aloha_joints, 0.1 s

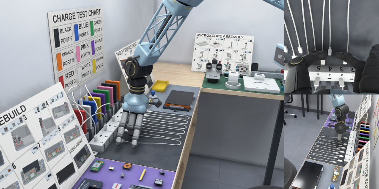R joints -28 64 -33 98 -119 -34 57, 745 54 22, 5 2 -100, 16 99 2, 21, tips 0 -24 158, 30 123 159, 0 21 160, -30 123 158. Torso joints 598. Base. Camera 640 1054 574, 7 -93 -36, -100 -8 1
[-0.491, 1.122, -0.569, 1.713, -2.073, -0.591, 0.995, 0.14, 0.000, -0.024, 0.158, 0.030, 0.123, 0.159, 0.000, 0.021, 0.160, -0.030, 0.123, 0.158, 0.598, 0.000, 0.000, 0.000]

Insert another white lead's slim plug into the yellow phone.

[-0.480, 1.140, -0.555, 1.703, -2.054, -0.579, 0.983, 0.14, 0.000, -0.024, 0.158, 0.030, 0.125, 0.156, 0.000, 0.021, 0.160, -0.030, 0.125, 0.157, 0.598, 0.000, 0.000, 0.000]
